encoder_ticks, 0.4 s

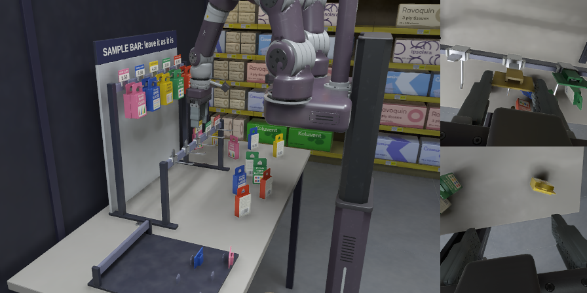R joints 50 11 39 122 0 7 -50, 217 -378 1079, 0 0 -100, -1 -100 0, 94. L joints -26 15 50 87 -3 25 27, 395 33 1083, 5 0 -100, -2 -100 0, 53. Torso joints 915. Base. Camera -136 1253 1480, 32 -88 -35, -94 -35 1
2621,2179,2497,3438,2051,2125,1476,94,1757,2219,2611,3042,2013,2338,2354,53,915,0,0,2048

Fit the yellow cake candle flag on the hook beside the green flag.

2621,2179,2497,3438,2051,2126,1476,94,1757,2253,2624,3024,2010,2308,2358,43,915,0,0,2048
